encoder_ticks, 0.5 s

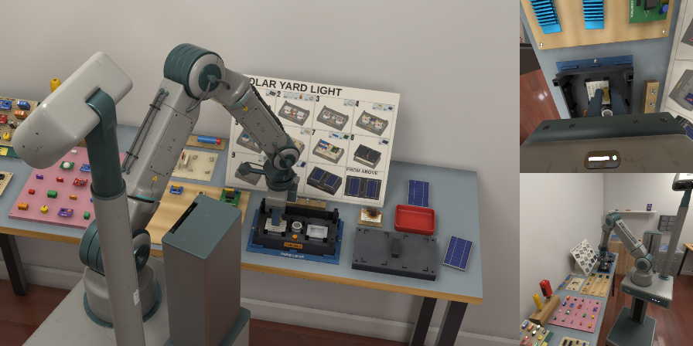R joints 93 40 -20 113 26 31 -149, -89 -439 33, 0 0 -100, 31 -95 0, 16. Torso joints 550. Base. Camera -643 791 1453, 32 -65 -69, -88 -47 3
3104,2508,1821,3339,2340,2397,357,16,550,0,0,2048

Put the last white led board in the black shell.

3021,2401,1776,3388,2287,2453,436,20,550,0,0,2048
